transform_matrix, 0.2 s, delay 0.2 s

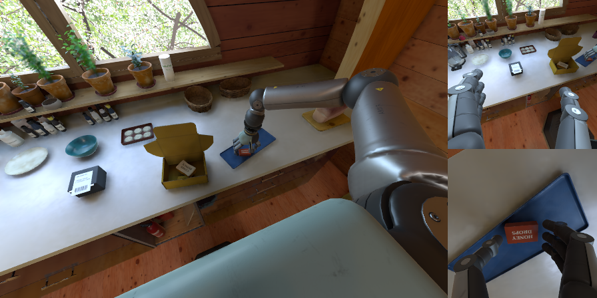R 542 -311 35, 10 1 -100, 29 96 4, 69, tips 0 -44 145, 23 42 146, 0 42 147, -23 42 147. L 241 471 428, 82 -24 -52, -33 -94 -9, 126, tips 0 76 145, 23 -74 147, 0 -74 147, -23 -74 147. Base. Head -21 51. Camera 123 -27 659, 58 -23 -78, -36 -93 0
right matrix: -0.952 0.289 0.097 0.542 0.291 0.957 0.009 -0.311 -0.090 0.037 -0.995 0.035; gripper: 0.069; thumb: 0.000 -0.044 0.145; index: 0.023 0.042 0.146; middle: 0.000 0.042 0.147; ring: -0.023 0.042 0.147
left matrix: 0.468 -0.332 0.819 0.241 -0.246 -0.939 -0.240 0.471 0.849 -0.089 -0.521 0.428; gripper: 0.126; thumb: 0.000 0.076 0.145; index: 0.023 -0.074 0.147; middle: 0.000 -0.074 0.147; ring: -0.023 -0.074 0.147
base: 0.000 0.000 0.000
head: -0.373 0.897

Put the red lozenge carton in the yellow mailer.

right matrix: -0.953 0.287 0.099 0.541 0.290 0.957 0.009 -0.310 -0.092 0.037 -0.995 0.025; gripper: 0.067; thumb: 0.000 -0.042 0.145; index: 0.023 0.040 0.146; middle: 0.000 0.040 0.147; ring: -0.023 0.040 0.147
left matrix: 0.468 -0.332 0.819 0.241 -0.244 -0.939 -0.241 0.471 0.849 -0.087 -0.520 0.428
